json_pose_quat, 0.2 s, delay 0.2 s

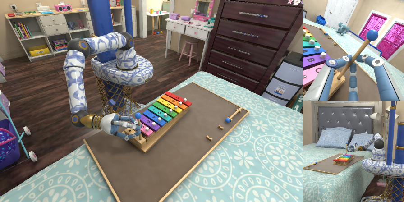R 538 -366 143, 87 50 1, 50 -87 0, 13, tips 0 -12 148, 12 9 145, -15 7 146. Base. Camera 822 -617 597, -50 59 -64, 75 66 1
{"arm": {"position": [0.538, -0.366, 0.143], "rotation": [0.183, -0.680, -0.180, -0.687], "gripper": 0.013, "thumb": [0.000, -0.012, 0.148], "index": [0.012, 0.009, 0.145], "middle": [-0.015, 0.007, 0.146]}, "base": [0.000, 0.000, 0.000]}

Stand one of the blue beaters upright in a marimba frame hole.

{"arm": {"position": [0.537, -0.364, 0.135], "rotation": [0.175, -0.677, -0.188, -0.690], "gripper": 0.000, "thumb": [0.000, 0.005, 0.139], "index": [0.010, -0.001, 0.142], "middle": [-0.014, -0.004, 0.143]}}
